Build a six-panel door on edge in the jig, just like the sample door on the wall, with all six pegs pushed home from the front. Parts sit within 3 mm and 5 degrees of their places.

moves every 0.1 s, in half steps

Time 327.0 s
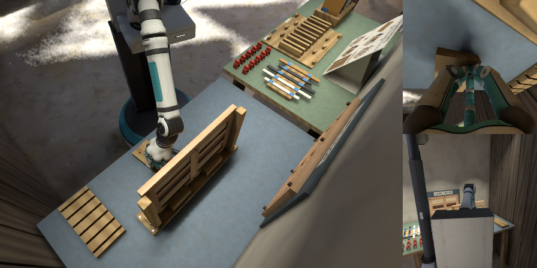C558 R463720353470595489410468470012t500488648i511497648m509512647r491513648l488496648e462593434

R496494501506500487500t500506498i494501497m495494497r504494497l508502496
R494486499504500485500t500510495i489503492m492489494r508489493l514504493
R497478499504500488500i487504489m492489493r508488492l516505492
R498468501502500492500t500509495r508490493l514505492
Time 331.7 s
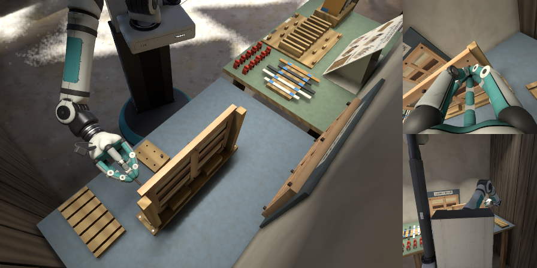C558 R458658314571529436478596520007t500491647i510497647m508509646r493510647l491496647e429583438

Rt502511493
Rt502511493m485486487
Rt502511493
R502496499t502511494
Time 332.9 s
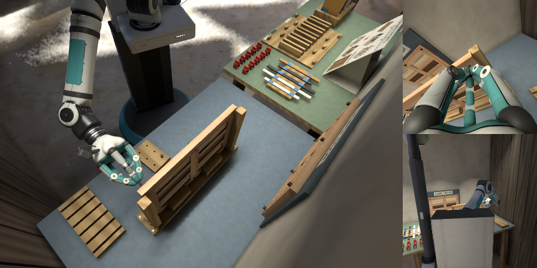C558 R461657311571529436478596520007t500491647i510497647m508510646r493510647l491496647e430585437

R503500501t502511493
R503500501t502511493
R504500499t502511493r509488491
Rt502511494
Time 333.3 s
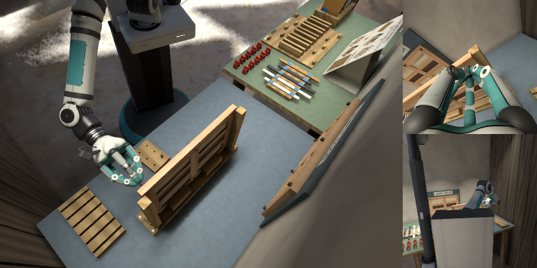C558 R462657311571529436478596519007t500491646i510497647m508510646r493510647l491496647e430585437

R501498502t502511494
Rt502511494
Rt502511493
Rt502511493i487504492
Rt502511493
Rt502511494r510488491
Rt502511494m486485487
Rt502511494
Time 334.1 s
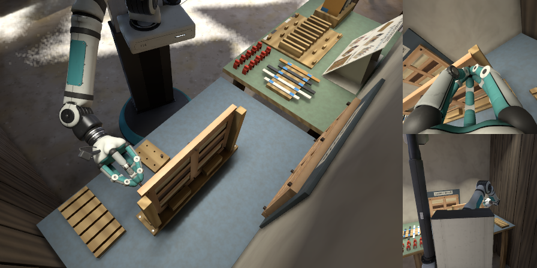C558 R462657311571529436478596519007t500491647i510497647m508510646r492510647l491496647e430585437

R501498502t502510494i488504493m487486488l519507487
R502500499t502510494r509489491l518507488
R503502498t502509495i489503494m487487490r509489492l517507489
R506502498t502509495m488487490
R508500497t502509495
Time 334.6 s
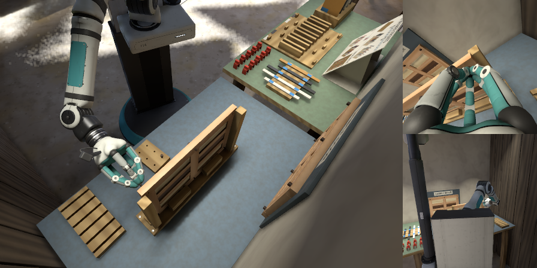C558 R462658310571529436478596519007t500491647i510497647m508510647r492511647l491496647e431586436

R510500493t502510494i488504493m487486488r510488491l518507488
R510500493t502511493i487504492m486484486r511487490l520508486
Rt502512492i486505491m485483485r512485488l521509485
R504498499t502512493
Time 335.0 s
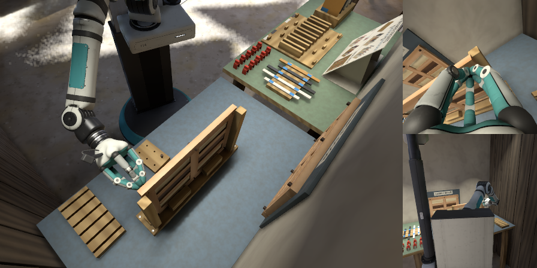C558 R464658309571529436478596519007t500491646i510497647m508510647r493511647l491497647e431587435

Rt502512493
Rt502511494i486504492
Rt502512493
Rt502512493
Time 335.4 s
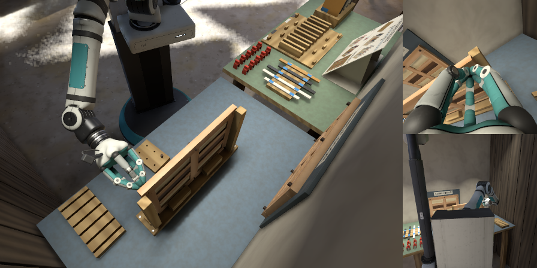C558 R464658309572529436478596519007t500491646i510497647m508510647r493511647l491497647e431587435

Rt501506497i493502496m492491493r506492495l511504493
Rt500500499i500501500m499500500r500499500l501500500
Rt500499500i501500500m500501500r500501500l499500500
hold
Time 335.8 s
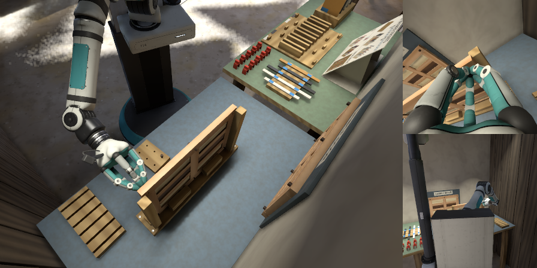C558 R464658309571529436478596519010t500489647i511497648m509511647r491512648l489496648e431587435

Rt500499500i500500499m500500499r500500499l499500499
Ri501500499m500501499r500501499
Rt500496499i504499499m502503499r498503499l496499499
Rm502504499r497504499
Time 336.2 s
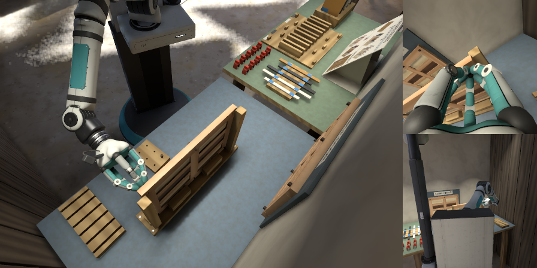C558 R464658309571529436478596520012t500488647i513497647m510512647r491513647l488496647e431587435

Rt500497500m502502500r498502500l496499500
Rm500500501r500500501
Ri500499500m499499500r501498500l499500500
Rt500499500m498498500
R496498505
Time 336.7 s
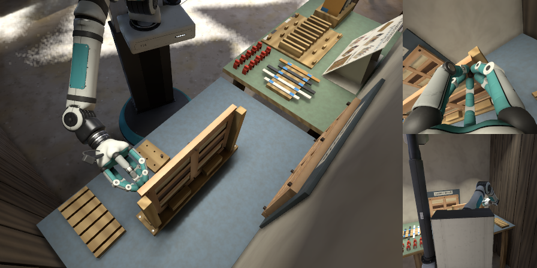C558 R464658309571529436478596520018t500485646i516495647m511514647r490514647l484495647e431587435

R492498510
R489498512
R487496513
R491492511
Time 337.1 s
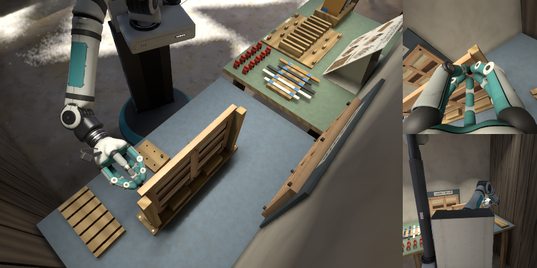C558 R463658310571529436478596520016t500484646i515495647m510513647r490514646l484495647e430586436

R494486506
R498484501
R503486498
R508492494
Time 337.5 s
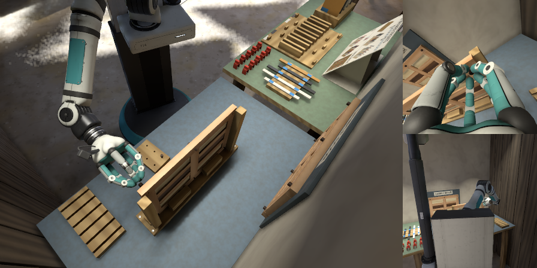C558 R462656311571529436478596520016t500484646i515495647m510513647r490514646l484495647e430585437

R512496492
R512498492
R511496495
R508498497
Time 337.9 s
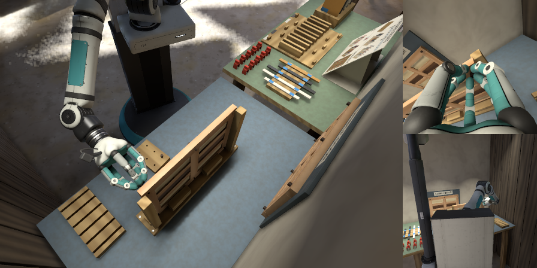C558 R464655309571529437478596520016t500484646i515495647m510513647r490514646l484495647e431586436

R508498497
hold
hold
hold
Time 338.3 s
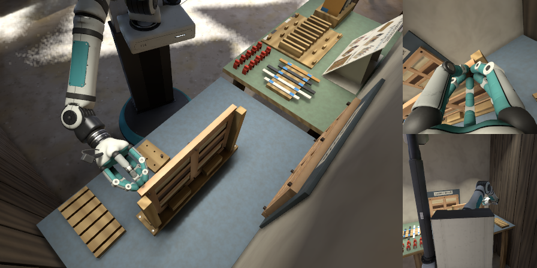C558 R465655308571529436478596520016t500484646i515495646m510513647r490514646l485495647e432586436

hold
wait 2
R496496505t500496500i504498500m502504500r498503500l496498500
R491494511t500492500i509497500m505508500r496505500l492496500
R484496523503498501500t500490500i511496500m507510500r494508500l489496500
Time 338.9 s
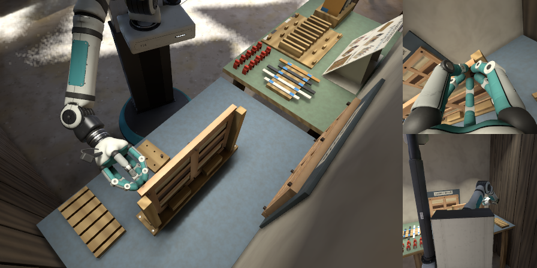C558 R464655309571529436478596519022t500480646i518494646m511516646r489516646l482494646e431585436

R482500534507494500500t500491500r495507500
R490512543516486502500
R502528549524480503500
R513546556536474507500i501500500
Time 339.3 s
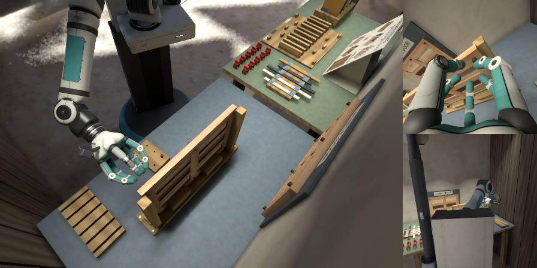C558 R462658317576536446475593527040t500472646i526491646m516523647r484522646l473491647e429584438

R517560561547472512500
R508568562551474519500
R496572563553478522500
R488570561552484528500
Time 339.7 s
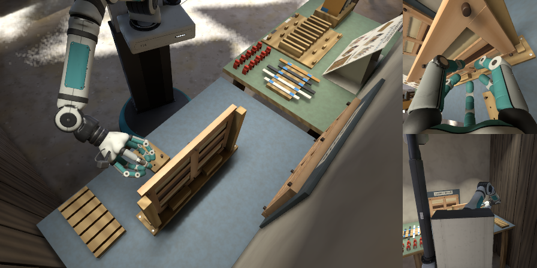C558 R464673331578559478458575552040t500471646i527491646m517523647r484522646l473491647e430589434

R487568559551490533500
R498566559547494538500
R515568558544496540500
R529568558539498544500
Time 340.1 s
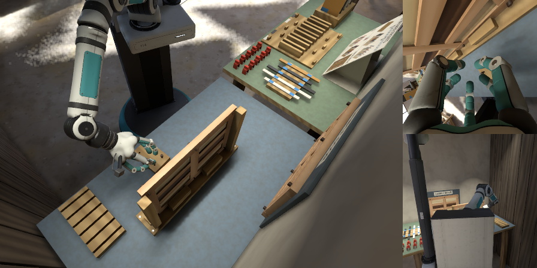C558 R463687342563578503442544569040t500471646i527491646m517523647r484522646l473491647e434593431

R535568559535500549500
R535564556528502553500
R531560554523504557500
R524552547516504559500
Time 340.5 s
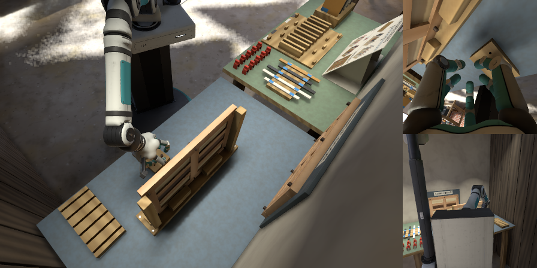C558 R469704356528593525435499576040t500471646i527491646m517523647r484522646l473491647e446596429

R520542537508504559500
R517530525502506554500
R513520515498506547500
R507510507496504534500
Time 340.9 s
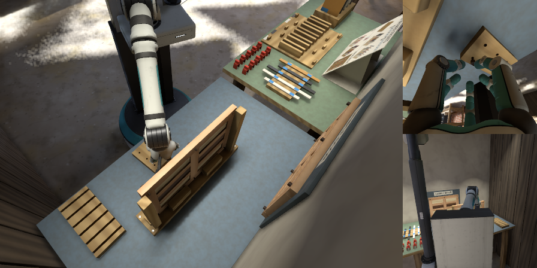C558 R472711361492596528444472578040t500471646i527491646m517523647r484522646l473491647e458599429

R504502502497502521500
hold
R498498501499500503500
hold
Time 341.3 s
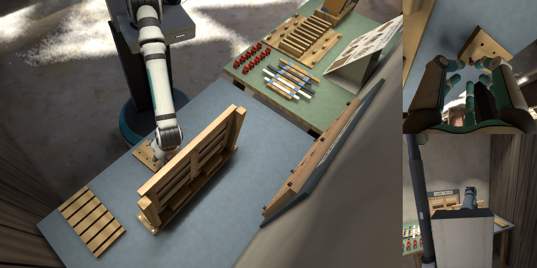C558 R472712362483595527448468579040t500471646i527491646m517523647r484522646l473491647e461600429

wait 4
R498500501
hold
hold
hold
R494506502t500503500i497501500m498497500r502498500l503501500
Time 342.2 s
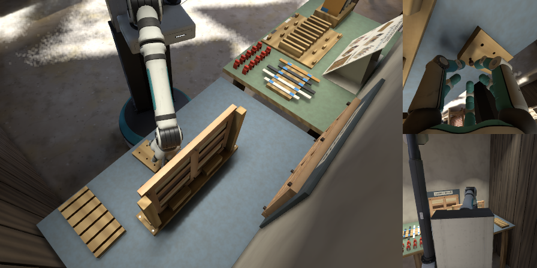C558 R472712361483595527448468579040t500471646i527491646m517523647r484522646l473491647e461600429

R488514501t500504500i496502500m497496500r502497500l505502500
R486522500t500504500i496502500m497496500r502497500
R487524499t500504500i495502500m497496500r502496500l505502500
R493524500498498501500t500504500i495501500m497496500r502496500l505502500
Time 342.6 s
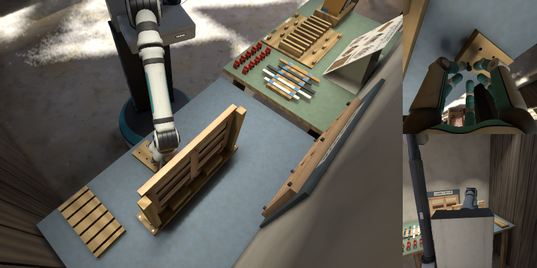C558 R469716361483595527448467579032t500476646i523493647m514519647r486519646l478493647e460602428

R496520501t500504500i495501500m497496500r503496500l505502500
R499514503t500504500i495501500m497496500r503496500l505502500
R498508501t500504500i495502500m497495500r503496500l505502500
R498504501t500504500i495502500m497495500r503496500l505502500
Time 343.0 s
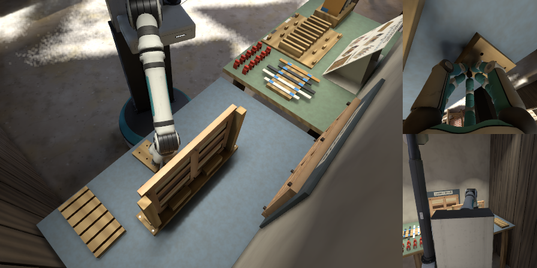C558 R469720361482595527448467579021t500481646i517494647m510515647r489515647l483495647e461604427

Rt500504500i495502500m497495500r503496500l506502500
Rt500504501i495502500m496495500r503496500l506502500
Rt500504501i494502500m496495500r503496500l506502500
Rt500505500i494502500m499499499r503496500l501500499
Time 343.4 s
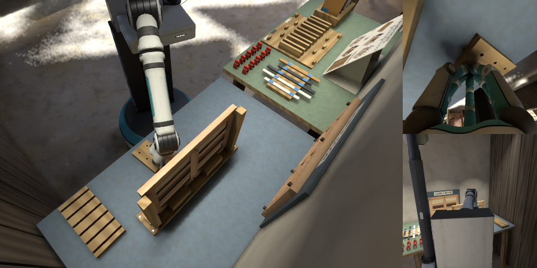C558 R469720361482595527448468579011t500486647i512496648m508510648r492511647l488496648e461604427

Rt500506499i499500499r501499499
R499498503494500494500t500503498i494502496m496494496r503496497l507502496
R498492504487500492500t500506496i489504493m492488494r507491494l514504494
R496484505487500492500t500510494i483505490m489484490r510486490l518506490
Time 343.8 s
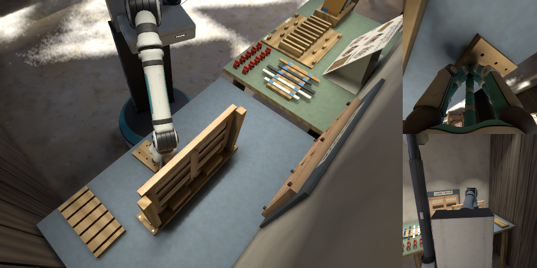C558 R469720361485596523447473580009t500488647i511497647m507510648r492510647l489496648e460601429

R498478504490500492500t500511493i482506489m488484489r510486490l519506489
R498470501l518507488
R498462501
R498464501m489486489
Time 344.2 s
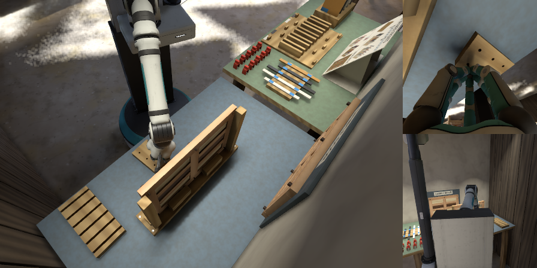C558 R469714361488598518446478581007t500488646i510497647m507509648r493509647l489497648e458594432

R499470503
R498482501
R498492501
hold
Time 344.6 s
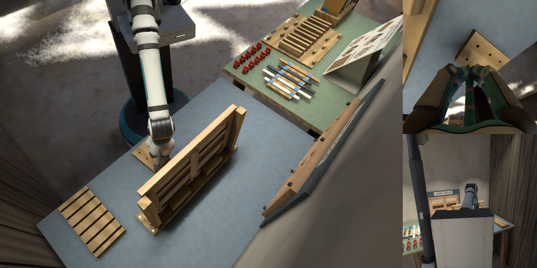C558 R469710361488598518446478581007t500489646i510497647m507509648r493509647l489497648e458592433

hold
hold
R503492512501498494500
R511484524504496485500
R521470539508492473500
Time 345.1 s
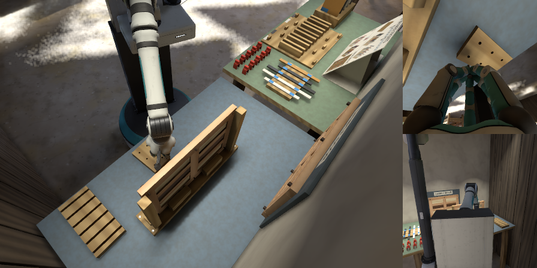C558 R470709364492598520444480580007t500489646i510497647m507509647r493509647l489497648e457590434

R530458552512488461500m488485489r511487490l519506488
R540442560510486450500
R547430563506484441500
R552420559498484436500
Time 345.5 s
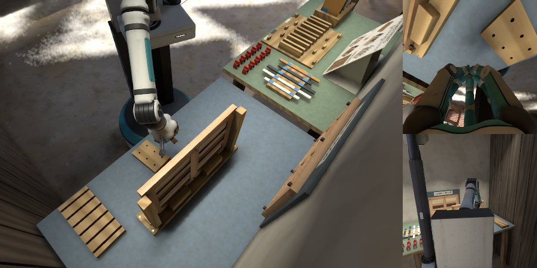C558 R479698375523594526432496573007t500488646i511497647m507509648r493509647l489497648e452579441

R552414552493486435500
R548408543485490435500
R543406536478494438500
R544410533472498440500
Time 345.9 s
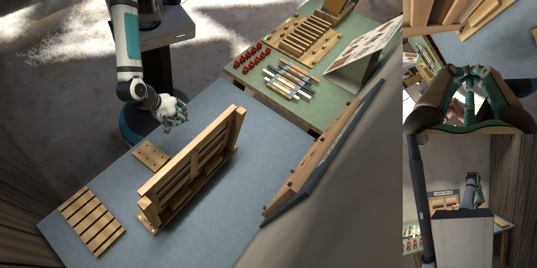C558 R491679384560577519433536565007t500488646i511497647m507509648r493509647l489497648e446568453

R545420535465502441500
R548440540459508446500
R552458542456514452500
R554470531454522464500
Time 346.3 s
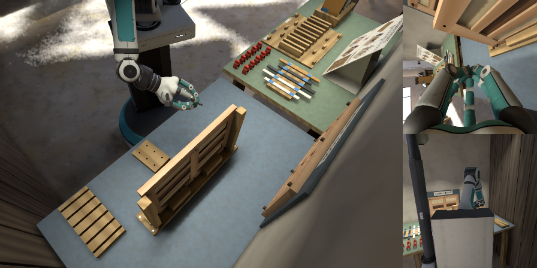C558 R503665392585552497457574551007t500488646i511497647m507509648r493509647l489496648e444560465

R553474515453528473500
R552472499457532483500
R552468484460536491500t500510494i482506488m487486488l519507488
R546472479464536497500
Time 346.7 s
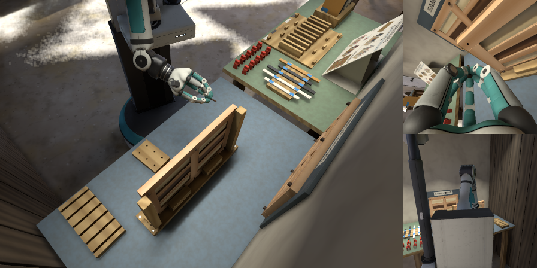C558 R514658390587534463477592531007t500488646i511497647m507509648r493509647l489497648e448556473

R537480483469536504500
R525490488477532506500
R519502492486526507500
R513510494492518506500
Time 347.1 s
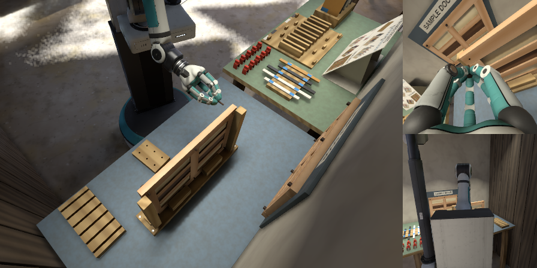C558 R520657386574529439479596520006t500488646i510497647m506509647r493509647l489497648e453555478

R508510494
R504506495
hold
hold
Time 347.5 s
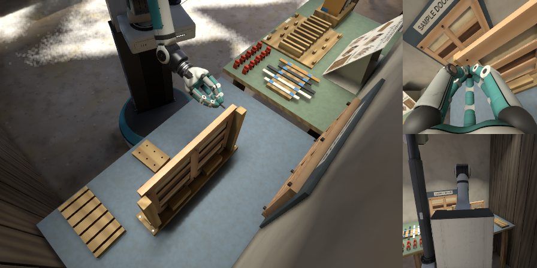C558 R522659385572529436479596519006t500488646i510497647m506509647r493509647l489497648e455556477

hold
R498498501
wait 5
R496496501
hold
hold
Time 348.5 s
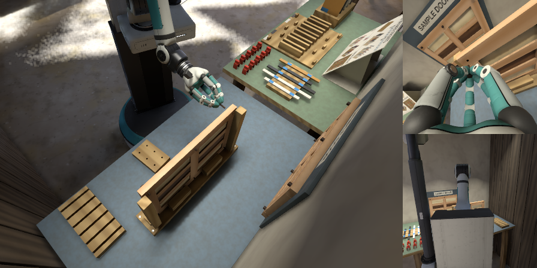C558 R522658385572529436479596519006t500488646i510497647m506509647r493509647l489497648e454555477

hold
R504494495498500501500
R508492487
R508494487t500510495i482505489m488486489r510486490l520508487
R506498491
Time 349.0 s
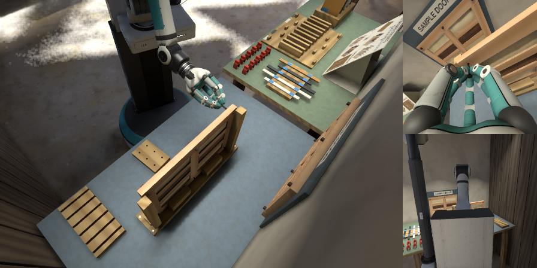C558 R523657383571529436478596518006t500488646i510497647m506509647r493509647l489497648e455556476

R504498495
R503500498
R502500499
R500500500
